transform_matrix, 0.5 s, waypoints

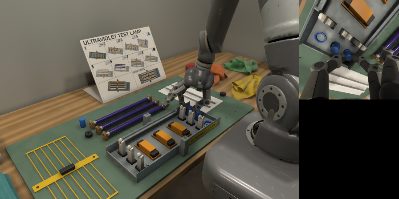R 441 -219 56, 15 9 -98, 84 51 18, 14, tips 0 -22 175, 30 95 176, 0 16 178, -30 95 176. Base. Camera -7 495 565, 59 -63 -50, -72 -69 1
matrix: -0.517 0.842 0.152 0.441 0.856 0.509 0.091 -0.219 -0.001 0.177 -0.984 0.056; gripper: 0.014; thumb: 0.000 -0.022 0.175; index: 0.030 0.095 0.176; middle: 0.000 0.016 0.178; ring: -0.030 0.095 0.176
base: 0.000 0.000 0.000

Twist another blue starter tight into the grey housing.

matrix: -0.528 0.836 0.151 0.441 0.849 0.520 0.094 -0.219 0.000 0.178 -0.984 0.073; gripper: 0.023; thumb: 0.000 -0.026 0.175; middle: 0.000 0.020 0.177
